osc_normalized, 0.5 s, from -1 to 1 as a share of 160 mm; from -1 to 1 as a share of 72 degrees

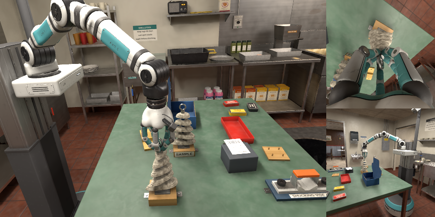R 613 -403 221, 0 0 -100, -90 44 1, 11, tips 0 -14 146, 14 -2 146, 6 12 146, -9 9 146, -12 -6 147. Base. Camera 654 -1022 633, -3 91 -41, 100 1 -5

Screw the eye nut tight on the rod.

[-0.002, -0.003, 0.003, -0.005, -0.004, 0.056, 0.83, 0.000, -0.098, 0.050, 0.112, -0.025, 0.064, 0.039, 0.116, 0.065, -0.064, 0.111, 0.077, -0.121, -0.068, 0.079, 0.000, 0.000, 0.000]
